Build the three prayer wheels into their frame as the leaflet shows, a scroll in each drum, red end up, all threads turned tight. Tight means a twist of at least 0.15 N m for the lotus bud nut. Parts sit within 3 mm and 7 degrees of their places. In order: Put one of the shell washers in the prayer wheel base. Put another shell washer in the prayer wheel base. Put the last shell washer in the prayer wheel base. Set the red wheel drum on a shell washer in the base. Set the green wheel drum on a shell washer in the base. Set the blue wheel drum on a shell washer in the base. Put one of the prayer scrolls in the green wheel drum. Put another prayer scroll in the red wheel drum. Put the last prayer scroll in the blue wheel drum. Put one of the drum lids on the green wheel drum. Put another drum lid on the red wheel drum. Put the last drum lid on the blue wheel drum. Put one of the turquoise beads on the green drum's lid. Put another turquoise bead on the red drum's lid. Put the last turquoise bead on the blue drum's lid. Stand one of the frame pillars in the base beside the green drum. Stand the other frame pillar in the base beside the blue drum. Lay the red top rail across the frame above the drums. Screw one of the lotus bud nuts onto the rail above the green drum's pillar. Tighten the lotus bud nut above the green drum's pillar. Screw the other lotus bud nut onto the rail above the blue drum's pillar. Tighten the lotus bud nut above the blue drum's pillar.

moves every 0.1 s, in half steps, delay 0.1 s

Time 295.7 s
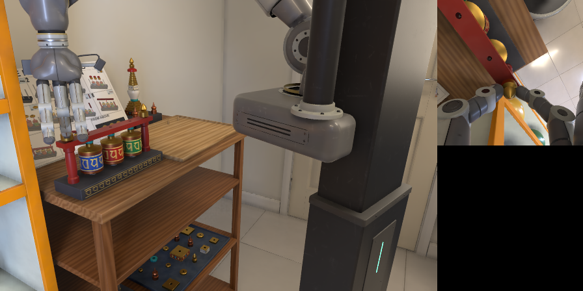C519 R412553434501600495523495403016t500478676i530612667m500518678r470616664e492436469

R503500499500598500500t500511496i500501500m500485494r500492505
R501500498499588502500t500512496i500498501m500484494r500492505
R501498498499574502500i500492505m500482493r500492505
R501498498500542500500t500512495r500492505
Ri500492505r500492504
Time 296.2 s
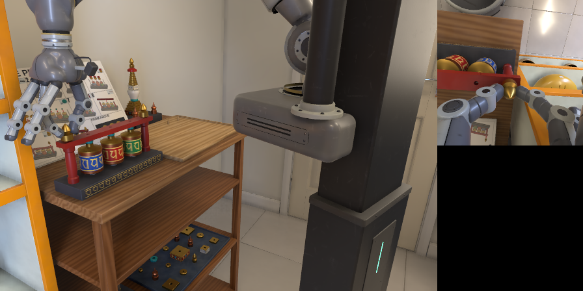C519 R412553434497600496445495416016t500479676i530608670m500518678r470605671e495432463

Ri500493504
hold
R500498500500498500500t500509497i500497501m500487495r500498501
R500498500500484500500t500503499i500502499m500495499r500501500
R500498500500468500500t500499500i500504498m500501500
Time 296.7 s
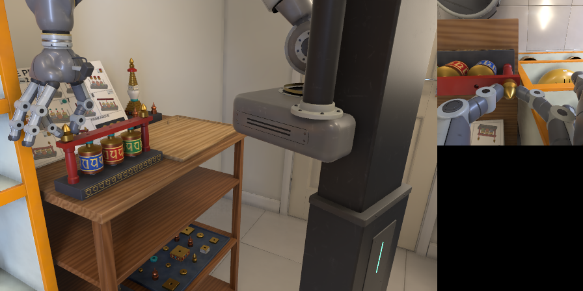C519 R412553434497600496446495416016t500478676i530600674m500518678r470597675e494432464

R500500500500450500500t500498500m500502500
R500500500500434500500t500497500m500503500
R500500500500418500500t500496500m500504500
R499500502500406500500
R502500501500400500500
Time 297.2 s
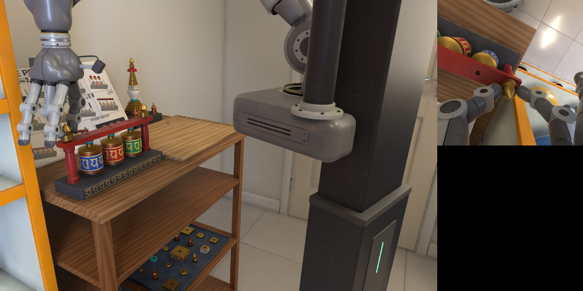C519 R412553434500600495504495400024t500474676i530604672m500522678r470599675e492436469

R502500501500400500500t500500499i500509494m500502500r500512493
R500500500500410500500i500514491r500516490
R498500499500422500500i500514490r500516490
R499500502500446500500i500512490r500514489
R502500501500478500500i500505495r500510492
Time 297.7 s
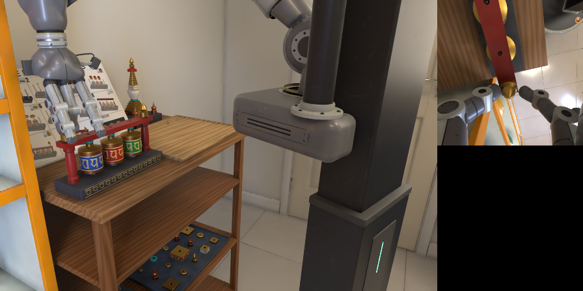C519 R412553434503600496574495433027t500474676i530617664m500524678r470613666e490439474

Ri500510492r500507494
Rr500505496
Ri500507494m500498500
R500500500500502500500t500504501m500494500
R500500500500506500500
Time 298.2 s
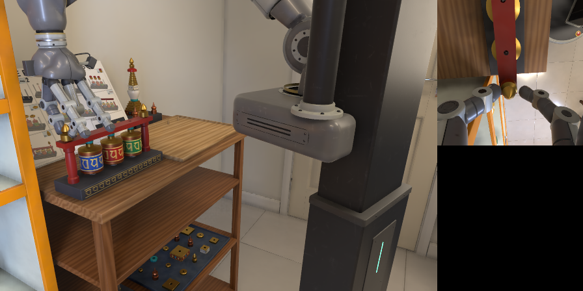C519 R413553434504600497581495441026t500474675i530624658m500523678r470625657e490440474

R500500500500508500500t500504500m500494499
R500500500500512500500t500501500m500494500
R500500500500530500500t500503499m500495499
R500500500500554500500t500508497i500497502m500489496r500497503
R500500500500576500500t500512496i500493506m500483493r500493506
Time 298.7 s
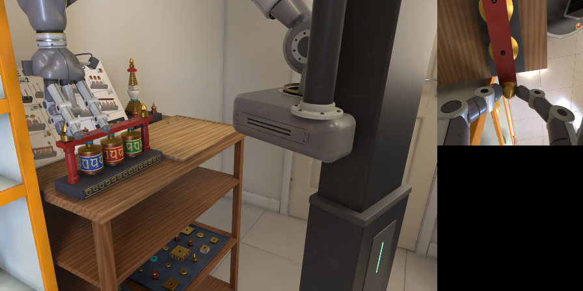C519 R412553434503600496567495426019t500476676i530624657m500518679r470625657e491439473

R500500500500592500500t500513495i500492506m500482492r500491508
R500500500500598500500i500492506r500492506
R500500500500598500500i500492506r500492506
R501498498500596500500t500512496i500492505r500493505
R501498498500588500500i500492505r500497502
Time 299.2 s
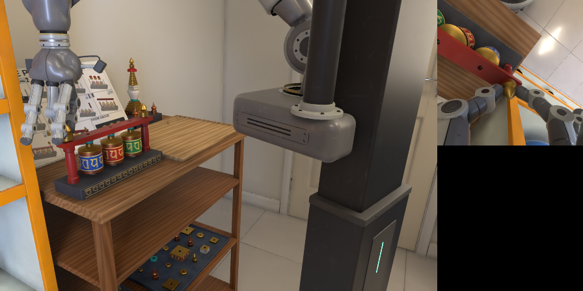C519 R412553434499600495485495401016t500478676i530613666m500517678r470610669e493434466

R500500500500574500500i500492505
R500498500500542500500i500492505r500501499
Ri500492505
Ri500492504
R501500498500500500500
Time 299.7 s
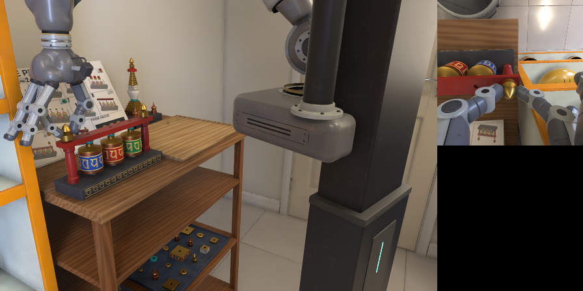C519 R412553434497600496444495417016t500478676i530601674m500517678r470603673e494432463

hold
Ri500497501
R501498498500496500500t500509497i500498501m500487495r500504498
R501498498500484500500t500503499i500501500m500495498r500502499
R501500498500468500500t500499500m500501500r500499500
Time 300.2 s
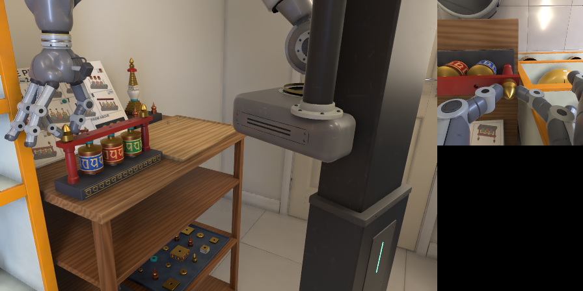C519 R412553434497600496446495416016t500477676i530595676m500517678r470604673e494432463

R502500501500450500500t500498500m500502500r500498501
R502500501500434500500t500497500m500503500
R499500502500418500500t500497500m500503500
R500500500500406500500i500503498m500504500r500503498e489520536
R500500500500402500500t500499500i500510494m500504500r500508495
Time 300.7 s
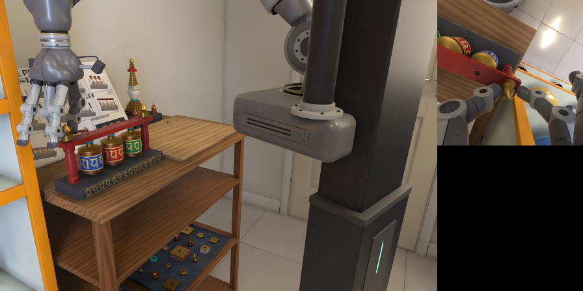C519 R412553434500600495505495400024t500474676i530597676m500521678r470603673e492436470

R499500502500402500500t500501500i500515491r500512492
R500500500500408500500t500501500i500516490r500513491
R500500500500420500500i500515490r500512490
R500500500500448500500i500512491r500508494
R500500500500480500500i500509493r500505496
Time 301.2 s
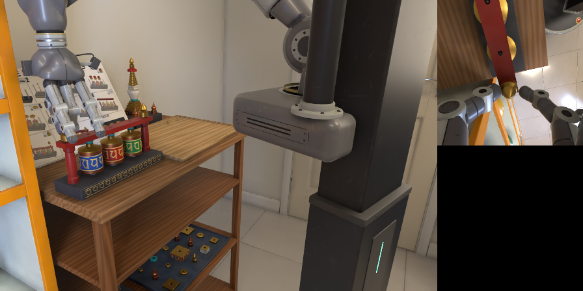C519 R412553434503600497578495437027t500474676i530617663m500524678r470618663e490440475

R500500500500496500500r500505496
Rr500504496
Rt500501500i500501499m500499500r500503497
R500500500500502500500t500505500m500494500
R501498498500506500500
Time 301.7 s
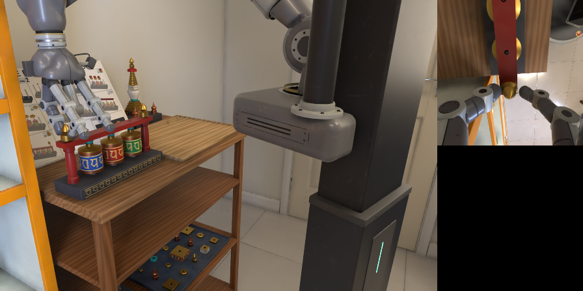C519 R412553434504600497581495441026t500474676i530624658m500524678r470624658e490440475

R501498498500508500500t500505500m500494500
R503500499500512500500t500499500m500494500
R502500501500530500500t500502499m500497499
R502500501500554500500t500507497i500499500m500492496r500497503
R500500500500576500500t500512496i500496504m500486494r500493506
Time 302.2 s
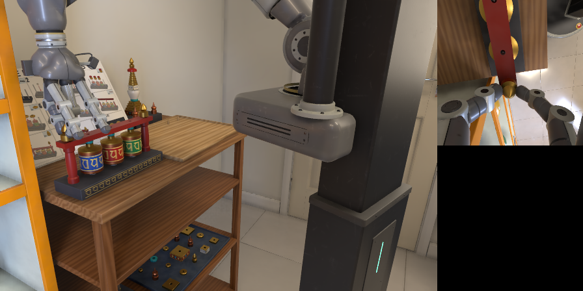C519 R412553434503600496567495426019t500476676i530623659m500518679r470624657e491439473

R500500500500592500500t500514495i500492506m500483492
R500498500500598500500t500513496i500492506m500483493r500492506
R501498498500598500500t500512496i500492506r500492506
R501498498500596500500i500492505r500492506
R501498498499588502500i500492505r500492505
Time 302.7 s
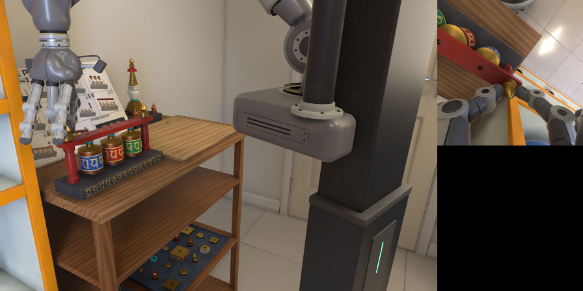C519 R412553434499600496485495401016t500478676i530612667m500517678r470614666e493434466

R501498498499574502500r500492505
R501498498500544500500i500493504r500492505
Rr500492505
hold
Ri500496502
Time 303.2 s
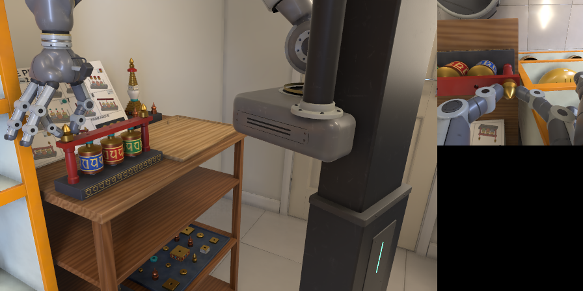C519 R412553434497600496443495418016t500478676i530601674m500517678r470602674e494432463

R500498500500496500500t500509497i500498501m500487495r500499500
R500498500500484500500t500503499i500501500m500496499r500501499
R501498498499468502500t500499500i500502499m500501500r500502499
R500500500498450499500t500498500m500502500
R500500500500434500500t500497500m500504500
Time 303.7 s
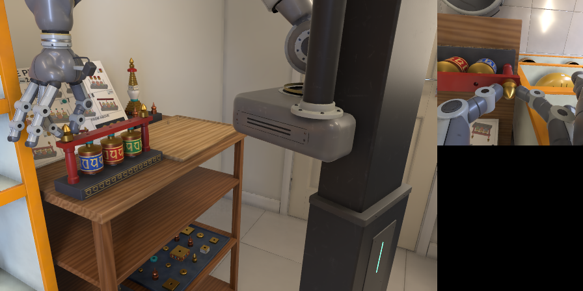C519 R412553434497600496459495409019t500476676i530601674m500518678r470601674e494433465

R500500500500418500500t500497500
R502500501500406500500
R499500502500400500500
R499502502500400500500t500500499i500510494m500502500r500509494
R500502500500408500500i500515490r500514491
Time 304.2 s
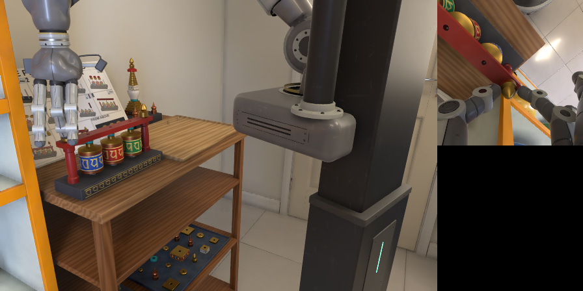C519 R412553434502600495542495409025t500473676i530601674m500522678r470602674e491438472

R500500500500422500500i500515490m500502500r500518487
R500498500500448500500i500514490r500514489
R500500500500478500500i500510492r500509492
Rt500500501r500506495
Ri500504497
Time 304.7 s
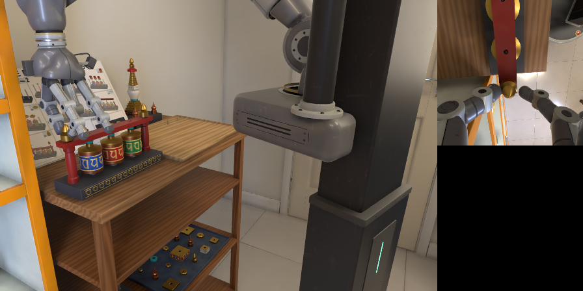C519 R412553434504600496581495441027t500474675i530621660m500524678r470621660e490440475

Rm500499500
R500500500500502500500t500505500m500495500
R500500500500506500500t500506500
R502500501500508500500m500495500
R502498501500512500500t500500499m500495500
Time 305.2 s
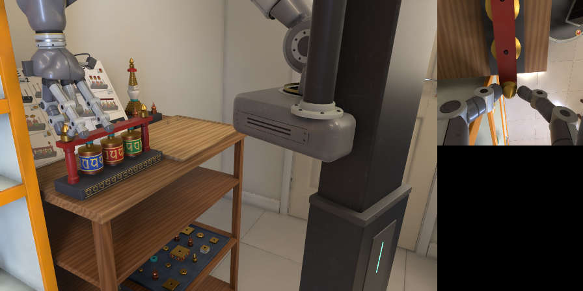C519 R412553434504600496579495439021t500476676i530623659m500521678r470625657e490440474

R503500499500530500500t500503499m500496499
R501500498500554500500t500508497i500499501m500490496r500495504
R500500500500576500500t500513496i500495504m500485494r500493506
R502500501500592500500t500513495i500491507m500484493r500493506
R503498499500598500500t500513495i500491507r500492506
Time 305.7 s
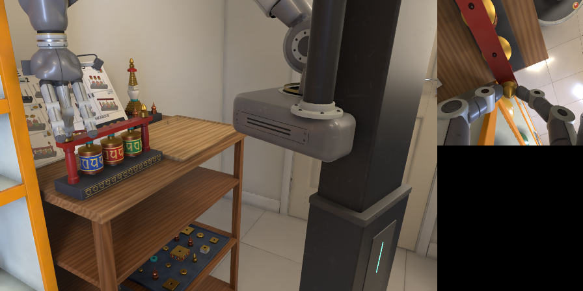C519 R412553434502600495549495413016t500478676i530621660m500518678r470621660e491438472

R503498499500598500500t500512496i500492506r500492506
R503498499500596500500i500492505r500492506
R503498499500588500500i500492505r500492505
R501498498500574500500i500493504m500484494r500492505
R501498498500542500500i500492504r500492505
